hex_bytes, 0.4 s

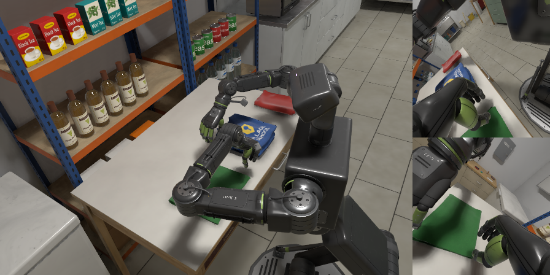R -47 891 1053, -5 100 -7, -66 -9 -75, 31, tips 15 24 125, 21 70 125, 4 70 125, -13 71 122, -28 72 109. L 88 927 936, -6 100 -6, -66 -8 -75, 30, tips 15 -24 124, 21 -69 125, 4 -70 125, -12 -70 121, -27 -72 109. Base. Camera 1872, -6 64 77, 100 10 0

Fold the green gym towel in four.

80180D800800800800AD880080080080080080080080080080080080080080080080080D800800800800AE58008008008008008008008008008008008008008008009C06AA979
